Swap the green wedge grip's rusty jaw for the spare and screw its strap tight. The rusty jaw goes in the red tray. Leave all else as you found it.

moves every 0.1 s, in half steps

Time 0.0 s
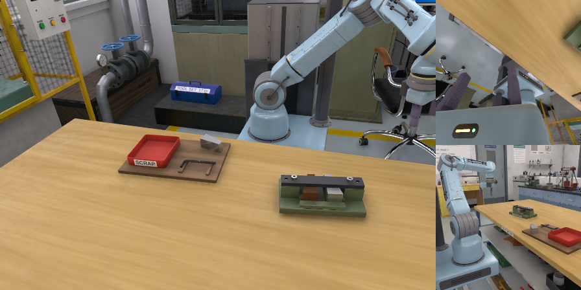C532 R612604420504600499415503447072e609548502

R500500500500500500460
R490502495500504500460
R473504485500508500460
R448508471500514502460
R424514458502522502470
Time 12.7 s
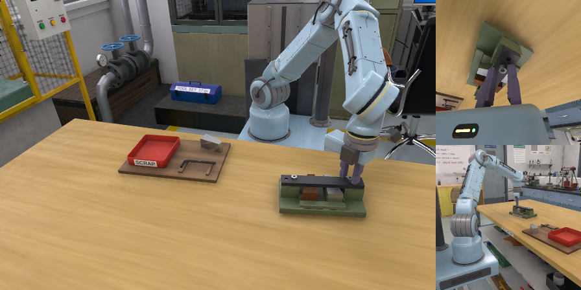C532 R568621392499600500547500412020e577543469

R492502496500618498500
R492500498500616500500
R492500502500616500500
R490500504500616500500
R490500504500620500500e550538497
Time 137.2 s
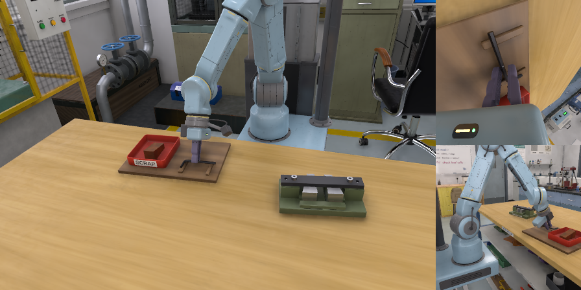C532 R475633436488587453480451415012e529527485

hold
R500504498
hold
hold
R500496500
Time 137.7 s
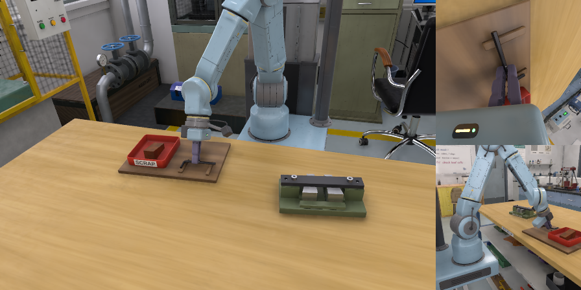C532 R476634436488587453480451415005e529527485

R500486500
R502464500
R508444498500496502500
R529438489505478516500
R553440479507460528500
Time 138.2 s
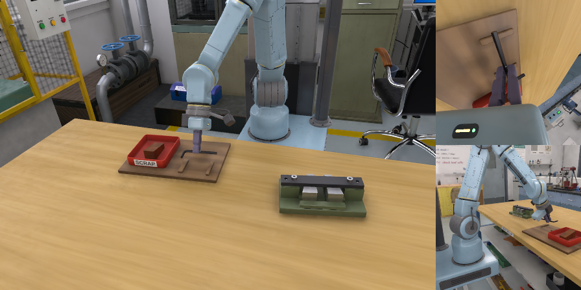C532 R478623435487587453489452413005e533523494

R565454473510452534500
R565468473512448535500
R569474471512446535500
R563476475510450534500
R561480475512454531500
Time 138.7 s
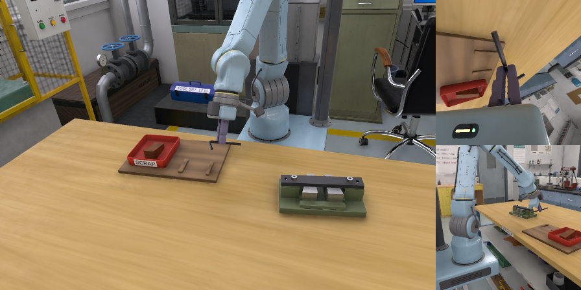C532 R496613428481586453545465417005e540519507

R559480477512456531500
R559480477512454531500e523500513
R559482475510452534500
R565484471510450540500
R567484473510452540500
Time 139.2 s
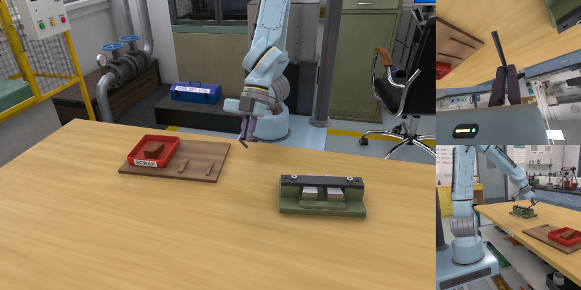C532 R513608421474584452583494444005e546519509

R572488468512448545500
R578490464513442551500
R586492460511438560500
R594494457512434570500
R600498455514436577500
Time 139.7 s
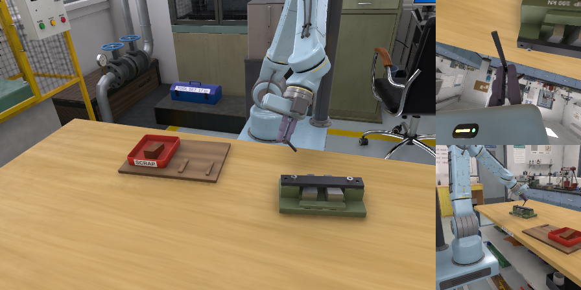C532 R535605411461573443589545497005e568523507

R600500453514440581500
R590504457514448575500
R580508464515458567500
R557516475513472551500
R533524484508484532500
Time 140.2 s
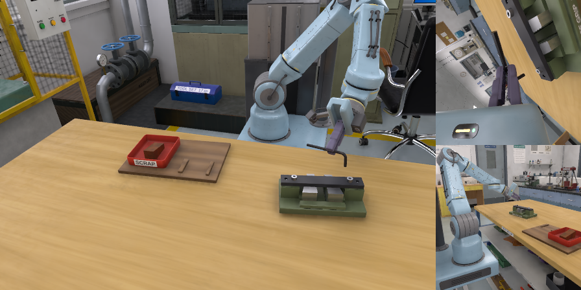C532 R558607400448551431535586536005e603542505

R518526491503492514500
R504520498
R500512500500500500500
hold
hold
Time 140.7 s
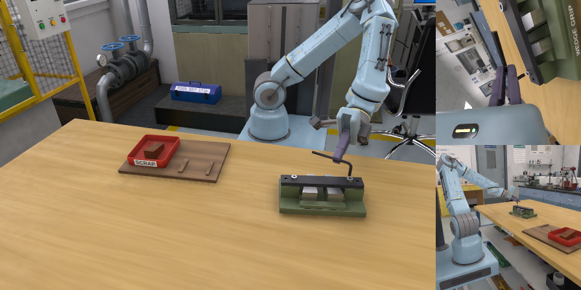C532 R560612399447548430528588539005e610548503

hold
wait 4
R498502496504488498500
R498502492506474498500
R498502490506466496500
R501504488506462496500
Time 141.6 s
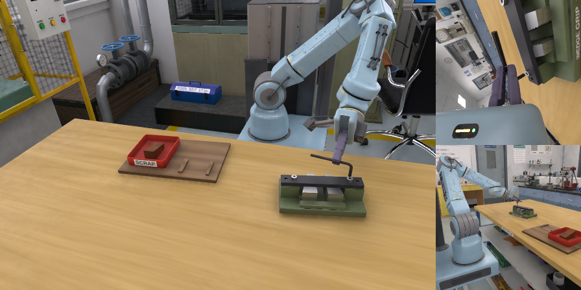C532 R559612398457551426525586545005e612550503

R497504488504460498500e527536479
R499502488502458500500e515526471
R497500488498458500500
R497500488494460498500
R499500490492462500500
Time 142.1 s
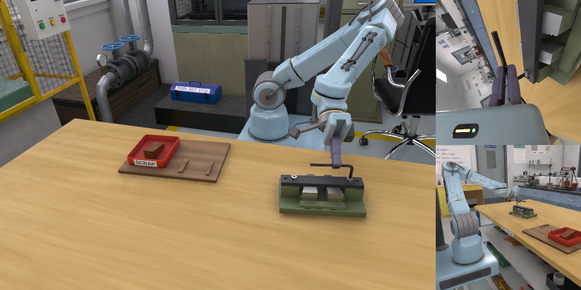C532 R559613395488553416507585553005e614557495

R500502492492470500500
R500504494494482500500
R500506498
R500504500
R498502498
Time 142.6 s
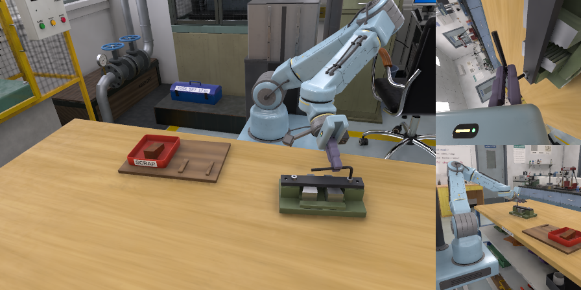C532 R559614394504549413497587548005e612556489

R500504498
R500504498500504500500
R502504502500506502500
R500504504500506502500
R498504504502506502500
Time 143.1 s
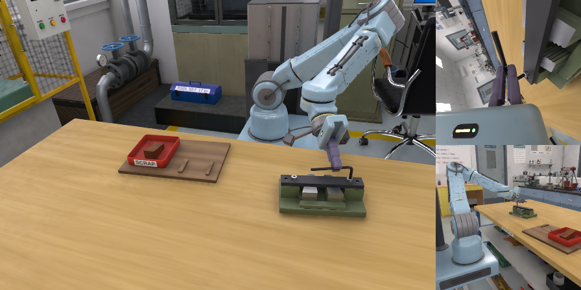C532 R559614394502548412499588548005e613557490

R496504504502508500500
R498504502502512502500e516516509
R498504500500514502500
R500504502500516502500
R500504502502520502500
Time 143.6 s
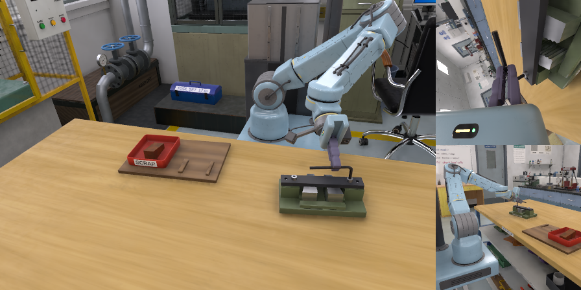C532 R559614395493548413504588548005e616559493

R502504504502520502500
R502504506500520502500
R502500506498518500500
R502500506498514500500
R502500506500514500500
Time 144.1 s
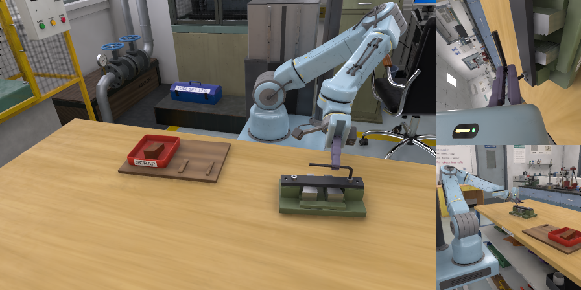C532 R559615396478548415511588547005e620562498

R502500508500514500500e507502514
Re504502510
hold
hold
hold
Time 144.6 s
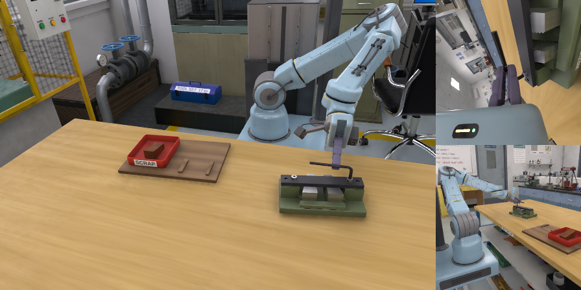C532 R559615397473548416514588546005e621563500

R502502508500510496500
R505502512500518496500
R505502512500522496500
R507502514500520498500
R507500512502514498500
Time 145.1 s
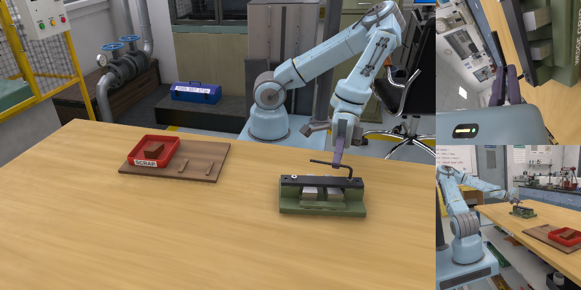C532 R559615398461547420521588542005e621561502

hold
hold
hold
R502500506500500500500
R502500504502498500500
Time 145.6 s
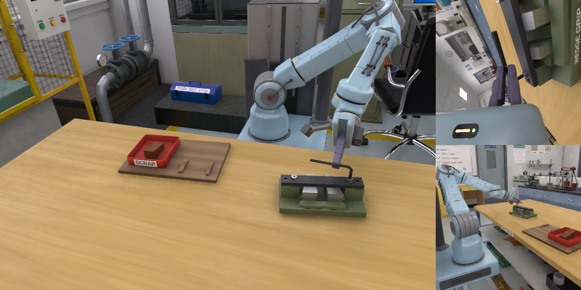C532 R560615398461547421522588542005e620560503

R502498500502496500500
R500494498502496500500
R496482500
R486472505500506498500
R459482512502520498500
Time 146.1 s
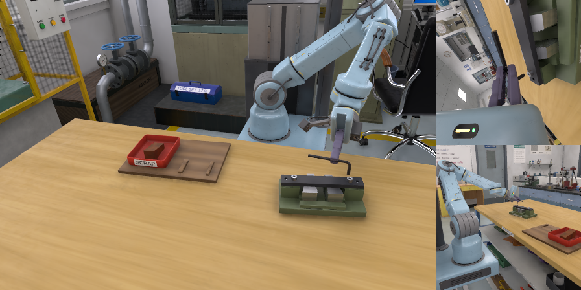C532 R557611398460549422523587543005e616555503

R433494517506534498500
R421500522504542498500
R421500524502544500500
R423502524500542504500
R425502524496540504500e488504467
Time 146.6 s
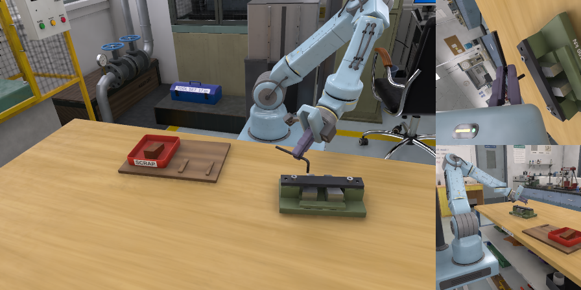C532 R538611404436550441537587534005e606547497

R453504514496526504500e499508474
R480508505498512502500e505510484
Re506508494
hold
hold
R500500500
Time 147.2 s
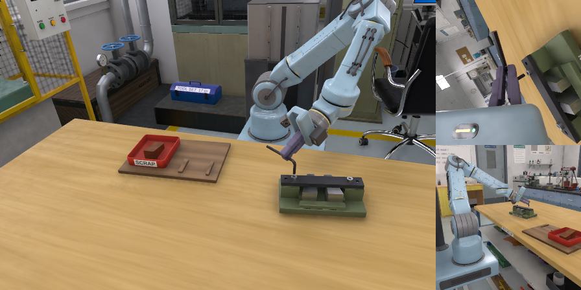C532 R531612406428548449539588528005e606549493

hold
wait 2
R502504500502506502500
R504508502504512502500
R504510502
R500508502
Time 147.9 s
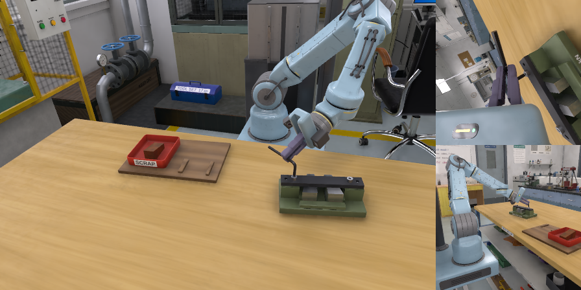C532 R532613406425548454540588527005e605549491

R500506500500502500500
R498504500
hold
R500504498502504500500
R502504498502506500500
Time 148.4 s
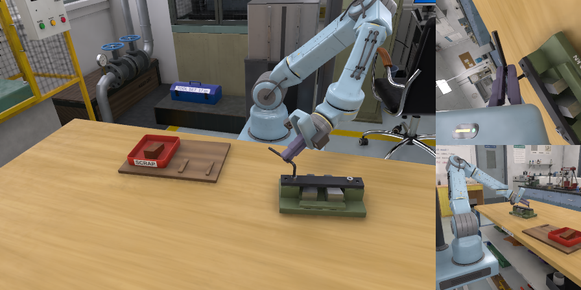C532 R532614406425548454540588526005e605549491

R502504500502504500500
R502504504500506500500
R502504506502508500500
R500504506502510500500
R500504504502514500500
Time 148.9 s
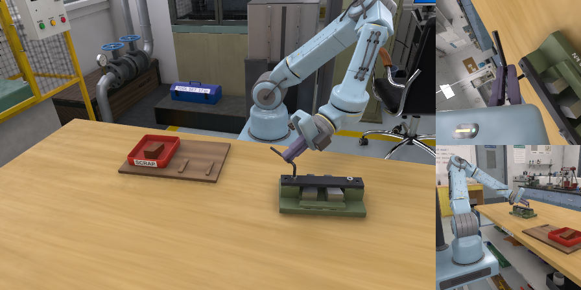C532 R532614406422548460542588522005e605549490

R500504502504516500500
R502504502504518500500
R504500504500518500500
R506500504500518502500
R506500504500518500500
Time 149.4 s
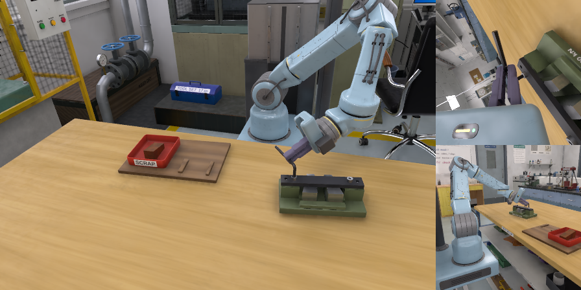C532 R534614407416548474545588516005e605551486

R506502504500516500500
R506502504500514500500
R508502504500514500500
R506502504502510500500
hold
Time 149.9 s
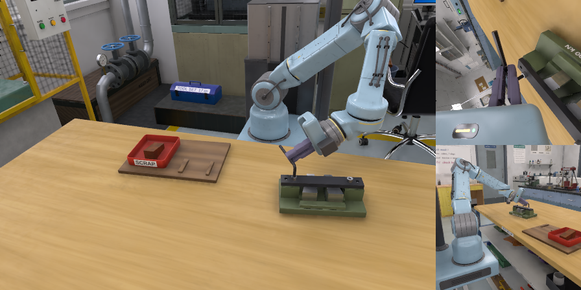C532 R534614407414547483546588511005e605553483

hold
R506502502500510500500
R510502501498516500500
R512502501498520498500
R514502501500520498500
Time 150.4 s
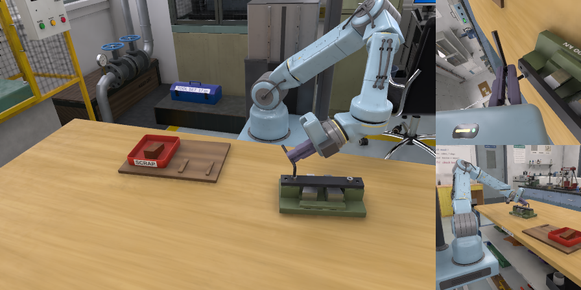C532 R535614407412547489546588507005e605554481

R512502501500514498500
hold
hold
R506502500500500500500
R504500500500498498500
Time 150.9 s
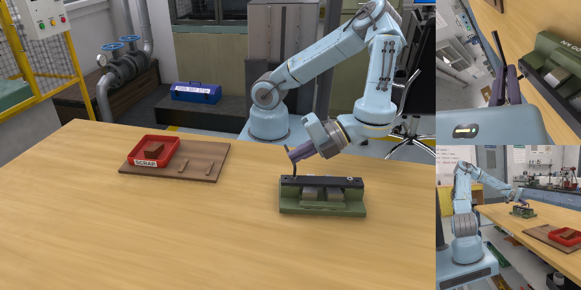C532 R536614407412547495547588503005e605556479

R502498500498496498500
R498492500498494498500
R494480502494496496500
R484468507486502491500
R463478518469516474500
